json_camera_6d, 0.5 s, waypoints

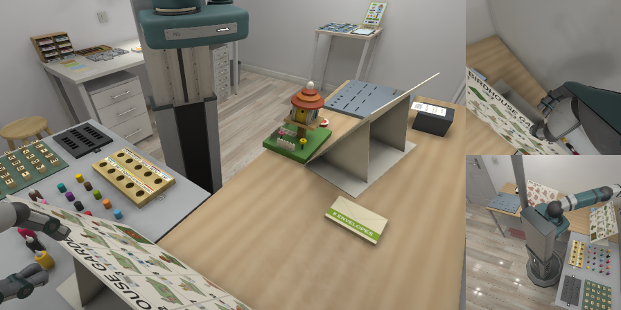R -202 105 262, 34 37 87, -43 88 -20, 31, tips 15 24 125, 24 70 126, 6 70 125. Base. Camera 1357, -2 -79 -62
{"arm": {"position": [-0.202, 0.105, 0.262], "rotation": [0.837, 0.301, -0.456, -0.428, 0.881, -0.204], "gripper": 0.031, "thumb": [0.015, 0.024, 0.125], "index": [0.024, 0.070, 0.126], "middle": [0.006, 0.070, 0.125]}, "base": [0.000, 0.000, 0.000]}

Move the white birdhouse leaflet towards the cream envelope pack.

{"arm": {"position": [-0.200, 0.131, 0.297], "rotation": [0.835, 0.311, -0.454, -0.429, 0.884, -0.184], "gripper": 0.031, "thumb": [0.015, 0.024, 0.125], "index": [0.024, 0.071, 0.126], "middle": [0.006, 0.070, 0.125]}, "base": [0.000, 0.000, 0.000]}
